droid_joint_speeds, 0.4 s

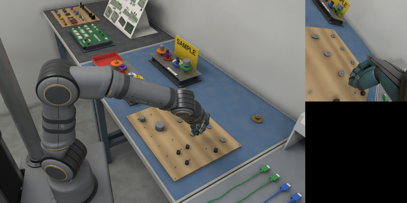R joints 26 2 22 114 29 35 -48, 486 32 46, 0 0 -100, 91 42 0, 5, tips 13 29 105, 20 46 105, 5 48 105. Torso joints 363. Base. Camera 179 -505 669, 20 74 -64, 97 -25 1

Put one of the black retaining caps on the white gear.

[-0.18, -0.33, 0.37, 0.08, -0.22, 0.05, 0.66, 1.00, 0.000, 0.000, 0.000, 0.000, 0.000, 0.000, 0.000, 0.000, 0.000, 0.000, 0.000, 0.000, 0.000]
